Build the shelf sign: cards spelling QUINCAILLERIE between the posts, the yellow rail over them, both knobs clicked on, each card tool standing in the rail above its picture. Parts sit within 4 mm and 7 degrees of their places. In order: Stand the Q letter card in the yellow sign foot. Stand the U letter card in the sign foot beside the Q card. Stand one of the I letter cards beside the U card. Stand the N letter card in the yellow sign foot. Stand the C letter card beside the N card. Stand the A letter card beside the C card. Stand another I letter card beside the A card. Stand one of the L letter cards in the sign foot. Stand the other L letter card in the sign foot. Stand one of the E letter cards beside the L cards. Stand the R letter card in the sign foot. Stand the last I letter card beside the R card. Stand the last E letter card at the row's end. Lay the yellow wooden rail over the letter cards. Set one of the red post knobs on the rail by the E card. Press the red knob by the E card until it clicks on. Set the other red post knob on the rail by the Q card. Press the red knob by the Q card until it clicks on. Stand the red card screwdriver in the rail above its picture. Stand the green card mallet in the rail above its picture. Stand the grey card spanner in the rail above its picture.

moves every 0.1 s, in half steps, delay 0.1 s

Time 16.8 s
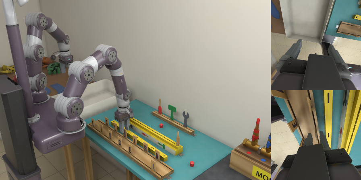C525 R479736618499600500576500565028e462614598 L389679699500600500564500423094e369581646

R499510498
hold
hold
R501498497500500500472
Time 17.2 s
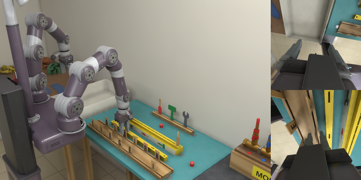C525 R479738618500600500577500564028e463616600 L388679699500600500564500423094e369581646

hold
R499498498
hold
R499494498
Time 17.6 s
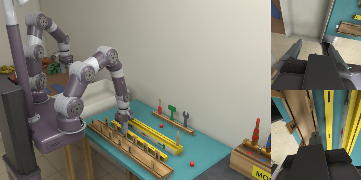C525 R479738618500600499577500564003e463616600 L389679699500600500564500423094e369581646

R499476498
R500452500
R501424506
R501408517503498501500
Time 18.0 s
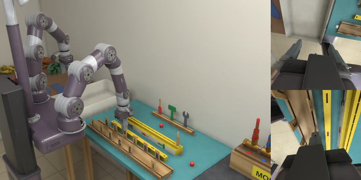C525 R479732619500600500577500564003e461612598 L389679699500600500564500423094e369581646

R507420545504498500500
R514446575506500499500
R519476597506500499500
R521496607509500500500
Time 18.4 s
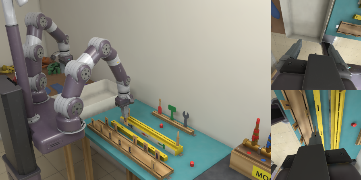C525 R481717630501600503577497564003e456604595 L388679699500600500564500423094e369581646

R520506609511500500500
R519510607511500500500
R517518597510500498500
R514526586510500498500
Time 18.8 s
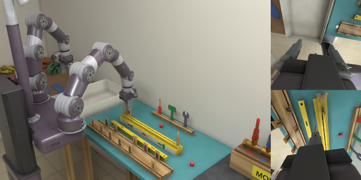C525 R486719653501600508576494564003e458612605 L389679699500600500564500423094e369581646

R509530555508500499500
R502532525506500499500
R501524506
R500512500
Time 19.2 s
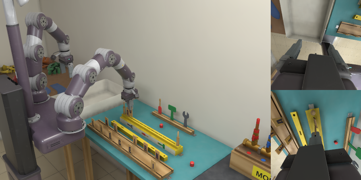C525 R487726663501599512576491564003e459622611 L389679699500600500564500423094e369581646

R499502498
hold
hold
hold
hold
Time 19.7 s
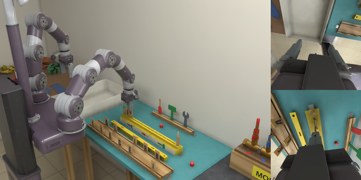C525 R487727663502599512576491564003e459623612 L388679699500600500564500423094e369581646

R501504497
R501510497
R501510497
R498506496
R492504492
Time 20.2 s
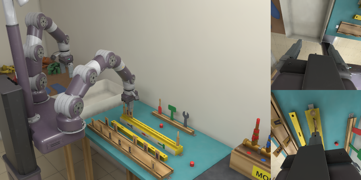C525 R487728663501599512576491564003e460624612 L388679699500600500564500423094e369581646

R491504489
R497504488
R505502491
R506504493496500502500
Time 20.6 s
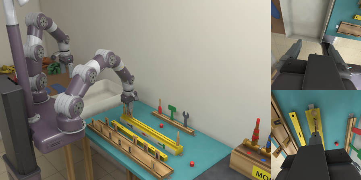C525 R487728663502599513576489564003e459624612 L389679699500600500564500423094e369581646

R504508498494500501500
R500516504483500501500
R500520509477500502500
R499516507483500501500
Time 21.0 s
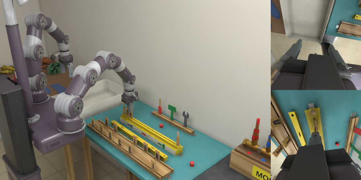C525 R488730664501600508576494564003e460628614 L388679699500600500564500424094e369581646

hold
hold
hold
R501498497500500500525
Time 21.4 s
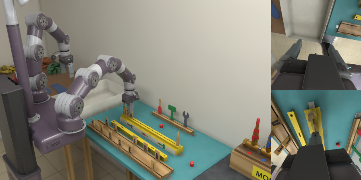C525 R488732665500600500576500565003e460633617 L388679699500600500564500423094e369581646

R502494499
R502478499
R496462495
R481460482
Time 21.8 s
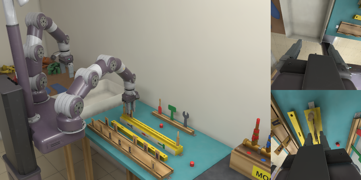C525 R488731665500600500576500565028e460632616 L389679699500600500564500423094e369581646

R463470471498500501500
R440488454497500503500
R422504443497500503500
R415512437495500504500
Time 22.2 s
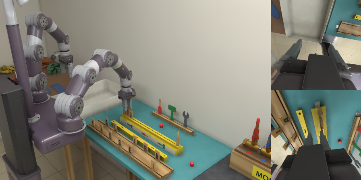C525 R481725660500600499576501565028e456622613 L388679699500600500564500423094e369581646

R412514436496500506500
R412516434496500506500
R414516435496500506500
R417514436e469478499 Le500502500
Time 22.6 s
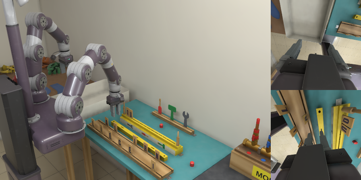C525 R463728647497600497576504565028e448615610 L388679699500600500564500423094e369581646

R427512445497502503500
R444510457497502503500
R463506471497500503500
R480502485
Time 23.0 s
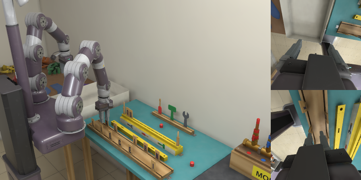C525 R448731636495600495577507564028e442611610 L388679699500600500564500423094e369582646

R489502490
hold
hold
hold
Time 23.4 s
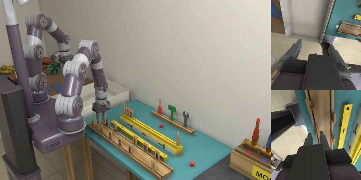C525 R445731634494600494576508564028e440611610 L388679699500600500564500423094e369582646

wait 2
R498514496
R498528495501500502500
R498530495
R500522496
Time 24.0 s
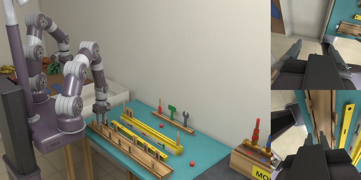C525 R445734634493600494576509564028e441613611 L388679699500600500564500423094e369582646

R500514496
R499508498
hold
hold
